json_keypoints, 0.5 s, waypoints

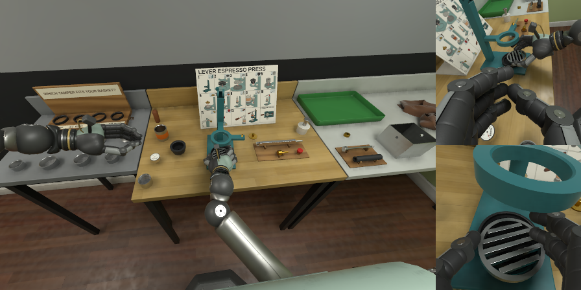R 604 -77 60, 90 -10 -41, -1 -98 22, 57, tips 0 -42 144, 23 33 146, 0 33 146, -23 49 147. L 546 206 239, 25 -88 -40, -95 -16 -26, 0, tips 0 7 144, 23 -3 146, 0 -7 147, -23 -2 146. Base. Camera 133 -7 642, 67 -9 -74, -13 -99 0
{"right": {"points": [495.7, -64.4, 109.6, 604.7, -39.0, 51.5, 603.8, -114.4, 68.3], "thumb": [0.0, -42.1, 144.4], "index": [23.0, 32.8, 146.4], "middle": [0.0, 32.8, 146.4], "ring": [-23.0, 48.9, 146.6]}, "left": {"points": [515.2, 311.9, 287.6, 536.3, 204.8, 236.9, 555.3, 208.0, 242.0], "thumb": [0.0, 7.3, 144.4], "index": [23.0, -3.2, 145.9], "middle": [0.0, -7.0, 147.4], "ring": [-23.0, -2.2, 145.9]}, "base": [0.0, 0.0, 0.000]}

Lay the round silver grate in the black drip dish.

{"right": {"points": [519.1, -66.0, 101.2, 627.9, -47.5, 44.7, 627.4, -108.4, 58.2], "thumb": [0.0, -29.8, 142.9], "index": [23.0, 32.7, 146.4], "middle": [0.0, 32.7, 146.4], "ring": [-23.0, 31.9, 145.6]}, "left": {"points": [514.7, 311.9, 287.9, 535.7, 204.7, 237.1, 554.8, 207.9, 242.3], "thumb": [0.0, 5.0, 143.5], "index": [23.0, -3.4, 145.9], "middle": [0.0, -3.8, 146.3], "ring": [-23.0, -2.5, 146.1]}}
